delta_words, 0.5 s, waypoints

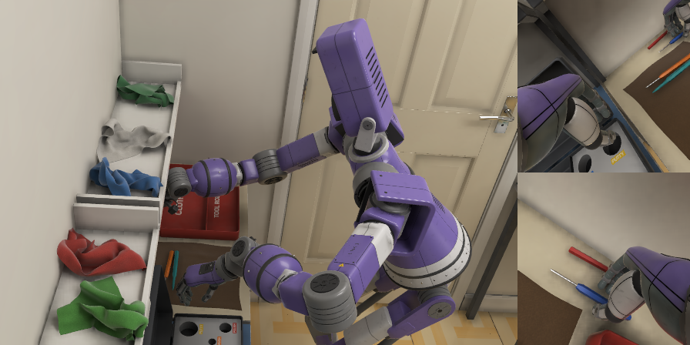R -237 1288 1394, 0 100 0, -100 0 1, 26, tips 15 26 124, 21 67 126, 4 67 126, -13 68 121. L -46 1182 1059, -8 100 1, 99 8 -12, 23, tips 15 -28 124, 21 -66 126, 4 -66 125, -12 -66 122. Base. Camera 1305, 6 59 80, 100 -9 0

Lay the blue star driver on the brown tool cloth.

R down 2 open 1t500500501i500499500m500500500r500500500 L down 1 open 1t500500500i500500500r500500500 B500500500
